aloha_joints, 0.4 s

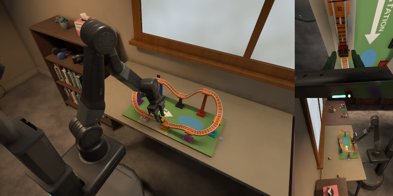R joints 17 29 116 -30 32 -82, 388 -224 897, 1 -28 -96, 100 0 1, 42. Torso joints 437. Base. Camera -219 -522 1706, 61 38 -70, 51 -86 -2
[0.301, 0.509, 2.027, -0.524, 0.566, -1.432, 0.39, 0.437, 0.000, 0.000, 0.000]

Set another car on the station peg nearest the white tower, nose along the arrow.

[0.200, 0.389, 1.914, -0.376, 0.823, -1.451, 0.39, 0.437, 0.000, 0.000, 0.000]
